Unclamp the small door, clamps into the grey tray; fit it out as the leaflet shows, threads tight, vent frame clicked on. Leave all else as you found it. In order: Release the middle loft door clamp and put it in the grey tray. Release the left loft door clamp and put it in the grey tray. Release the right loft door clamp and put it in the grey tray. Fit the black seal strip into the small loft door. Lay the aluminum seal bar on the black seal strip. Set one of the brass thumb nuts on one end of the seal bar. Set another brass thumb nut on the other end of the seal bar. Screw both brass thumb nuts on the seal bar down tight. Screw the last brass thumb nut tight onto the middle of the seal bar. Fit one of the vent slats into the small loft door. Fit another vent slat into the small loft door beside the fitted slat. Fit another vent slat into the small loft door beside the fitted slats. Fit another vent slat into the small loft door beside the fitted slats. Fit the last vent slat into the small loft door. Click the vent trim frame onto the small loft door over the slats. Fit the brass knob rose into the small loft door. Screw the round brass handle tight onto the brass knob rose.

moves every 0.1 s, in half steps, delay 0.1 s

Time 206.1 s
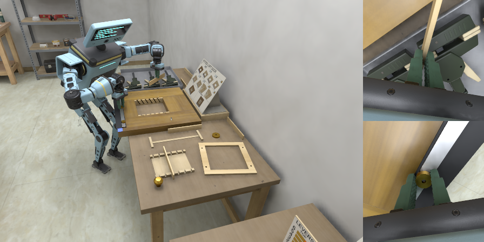C533 R395715619501600500440500420023e338672567 L450698722500600500412500548006e438653798

R501500502500544500500
R500500500500486500500
hold
hold
hold
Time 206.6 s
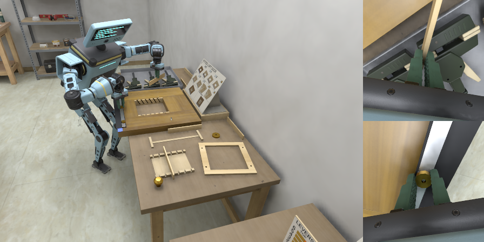C533 R395715619501600500431500428023e338673567 L450698722500600500412500548006e438653798

hold
R500500500500518500500
R500500500500540500500
R500500500500552500500
R500500500500554500500
R500500500500554500500
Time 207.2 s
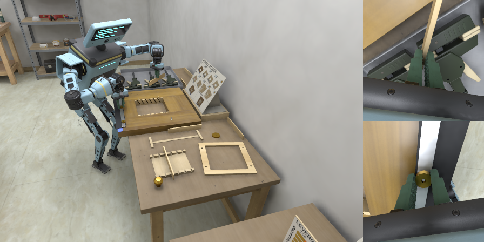C533 R394715619500600499417500445023e338674568 L450698722500600500412500548006e438653798

R500500500500554500500e499498498
R500500500500554500500
R500500500500554500500
R500500500500552500500
R500500500500552500500
